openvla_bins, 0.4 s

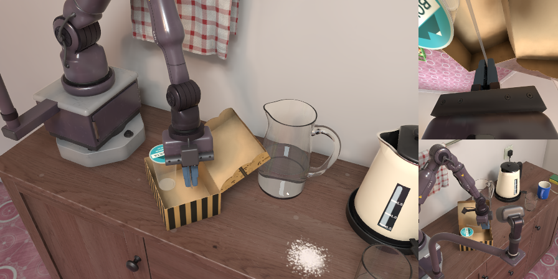R -39 78 757, 4 87 49, 99 -11 11, 3. Camera 1442, 0 -78 -63

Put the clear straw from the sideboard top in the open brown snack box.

124 132 133 130 130 131 16
